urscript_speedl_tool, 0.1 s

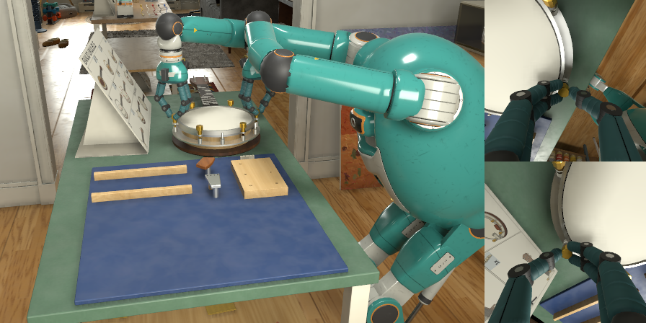R -189 480 1406, 0 100 0, 93 0 -36, 7, tips 0 -13 145, 12 11 145, -12 12 146. L 43 481 1449, 0 100 0, 87 0 50, 7, tips 0 13 145, 12 -12 146, -12 -11 146. Base. Camera 568, 0 41 91, 100 0 0

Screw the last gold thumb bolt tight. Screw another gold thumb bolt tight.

speedl(in_tool([0.005, 0.000, -0.001, 0.01, 0.00, 2.07]), a=5) # right
rq_move(255) # right
set_thumb([0.000, 0.000, 0.000]) # right
set_index([0.000, 0.000, 0.000]) # right
set_middle([0.000, 0.000, 0.000]) # right
speedl(in_tool([-0.001, 0.003, 0.001, 0.00, 0.00, 2.08]), a=5) # left
rq_move(255) # left
set_thumb([0.000, 0.000, 0.000]) # left
set_index([0.000, 0.000, 0.000]) # left
set_middle([0.000, 0.000, 0.000]) # left
set_base([0.000, 0.000, 0.00])
